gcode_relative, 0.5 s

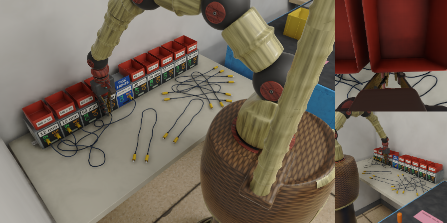R 719 7 53, 4 -1 -100, -22 -97 0, 11. Base. Camera -44 602 883, 43 -60 -68, -82 -57 -2

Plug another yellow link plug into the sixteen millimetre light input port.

G91 G1 X-0.8 Y0.1 Z0.3 A-0.1 B0.2 C0.1 S26.5
